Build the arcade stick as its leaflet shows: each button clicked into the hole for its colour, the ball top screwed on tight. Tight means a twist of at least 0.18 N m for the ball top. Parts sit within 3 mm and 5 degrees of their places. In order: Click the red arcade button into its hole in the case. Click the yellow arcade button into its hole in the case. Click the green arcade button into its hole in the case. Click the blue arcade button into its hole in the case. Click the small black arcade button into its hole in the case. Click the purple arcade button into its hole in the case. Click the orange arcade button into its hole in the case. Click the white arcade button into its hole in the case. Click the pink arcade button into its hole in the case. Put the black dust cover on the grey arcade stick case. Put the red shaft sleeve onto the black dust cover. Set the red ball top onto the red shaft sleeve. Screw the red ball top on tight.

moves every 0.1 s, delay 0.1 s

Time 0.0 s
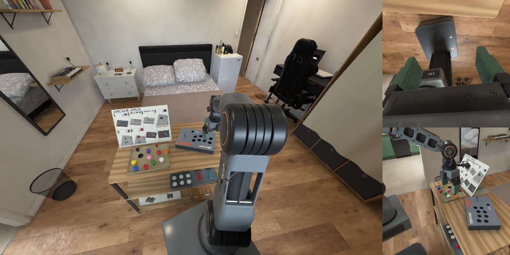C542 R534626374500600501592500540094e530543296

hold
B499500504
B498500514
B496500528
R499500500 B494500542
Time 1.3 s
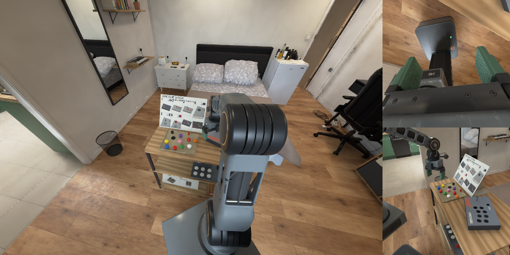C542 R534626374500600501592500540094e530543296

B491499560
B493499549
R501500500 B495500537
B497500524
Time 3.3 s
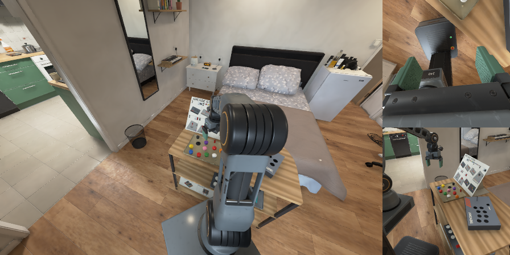C542 R534626374500600501592500540094e530543296

B512499435
B513499429
B513499424
R501500499 B514499421
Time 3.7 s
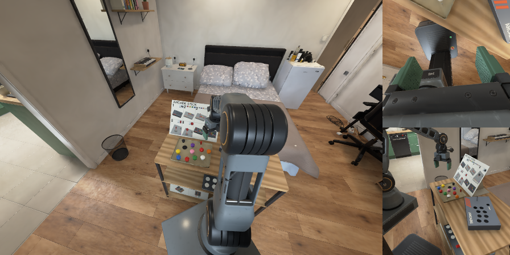C542 R534626374500600501592500540094e530543296

B515499418
B515499417
B515499417
B514499419
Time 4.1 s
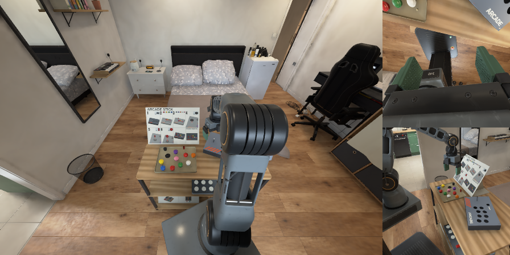C542 R535626374500600501592500540094e530543295

B514499424
B513499429
B512499435
B510499442
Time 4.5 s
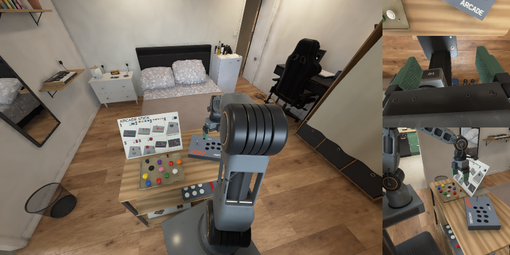C542 R535626374500600501592500540094e530543295

R500500500 B509499450
B507499460
R499500500 B506499470
B504499481
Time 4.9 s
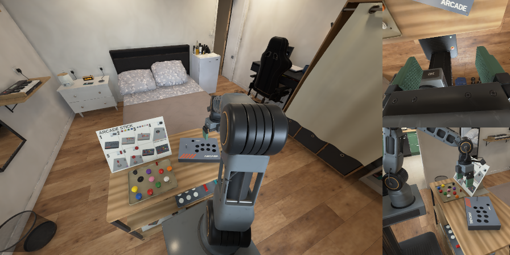C542 R534626374500600501592500540094e530543296

B501500492
R499500500
hold
hold
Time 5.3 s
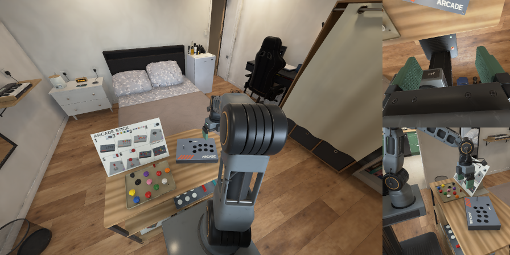C542 R534626374500600501592500540094e530543297

hold
hold
R492505495500501500460
R482512490500502500460
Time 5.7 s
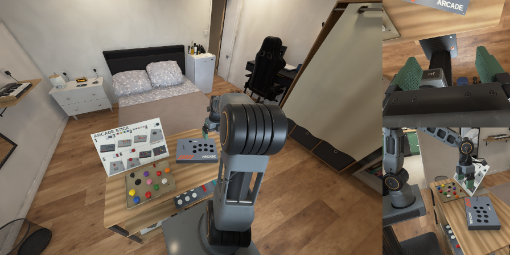C542 R533627373500600501592500539094e530543296

R470519484500503500460
R463524480500504500460
R460527478500504500460
R459527478500504500460
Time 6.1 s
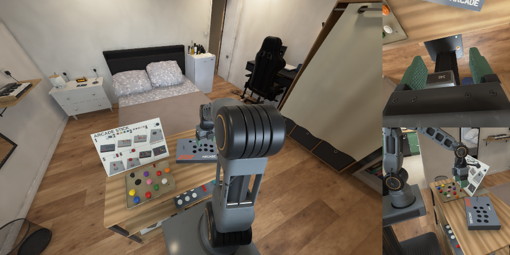C542 R521635367500600501594499535069e528543294

R459527478500505500465
R459527477500505500500
R459528477500505501500
R459528478500505501500
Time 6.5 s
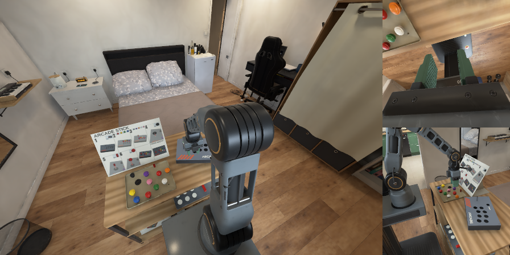C542 R501648357501600501596499528029e522543296

R459528478499505500500
R459528477499505500500
R459528477500506501500
R459527478500506501500
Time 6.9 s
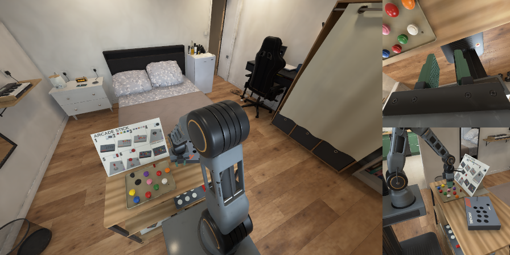C542 R486658349501600500598499521029e516545299

R459528478500505500500
R459529478500505500500
R459529478500505501500
R459529478500505501500
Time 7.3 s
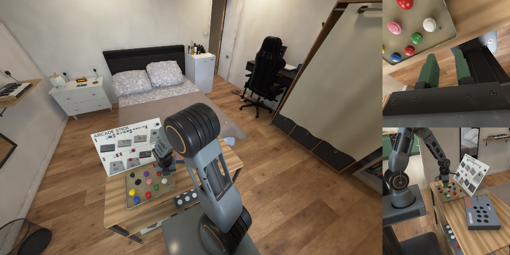C542 R469670339501600501599499513029e504550304

R459529479500505501500
R459530479500505500500
R460530479500504500500
R462530480500503501500
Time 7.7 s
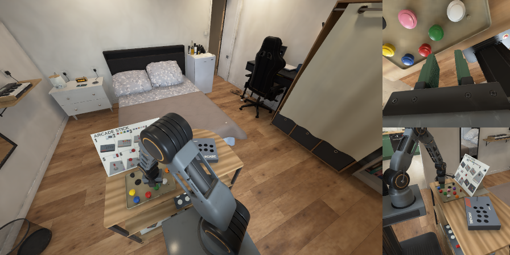C542 R452682331501600501600499506029e489559305

R470526484499503501500
R479520489499503501500
R489511495500502501500
hold
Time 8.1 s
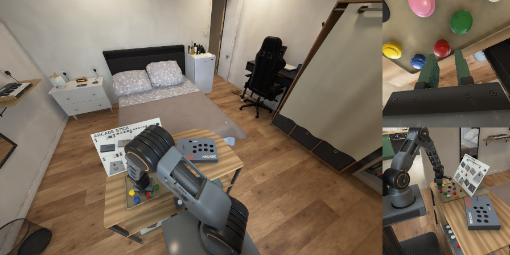C542 R441692324500600500600500502029e477569305

hold
hold
hold
R498502500
R496505501
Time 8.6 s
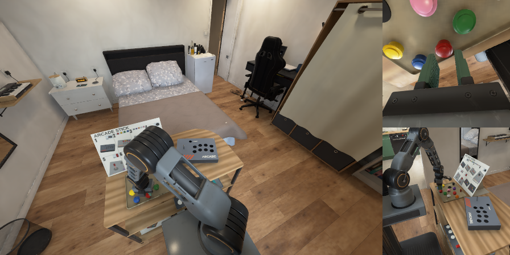C542 R441692325500600500600500502029e476569305

R497510501
R499513500
R500514500
R500513500
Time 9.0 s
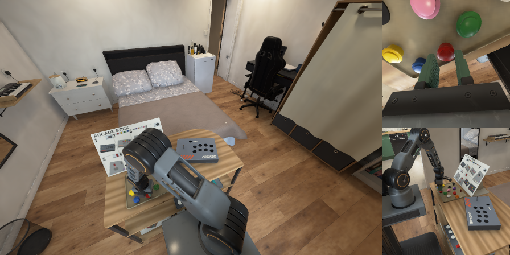C542 R440696325500600500600500502029e474572306

hold
R500502500
hold
hold
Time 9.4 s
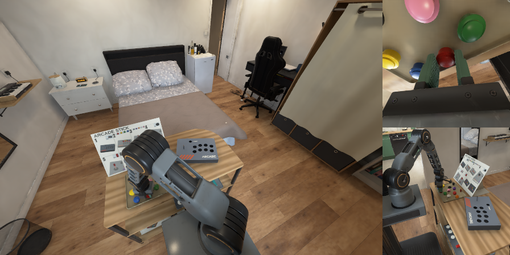C542 R440699325500600500600500502030e473574306

R500501500500500500470
hold
hold
hold
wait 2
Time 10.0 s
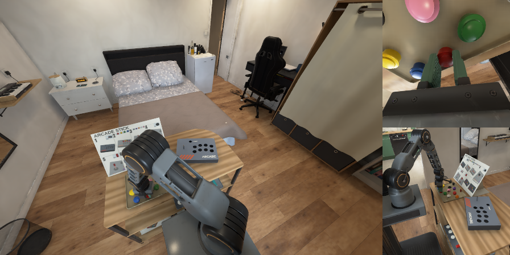C542 R440699325500600500600500502023e473574306

R501496501
R503485504
R510474512
R520468523
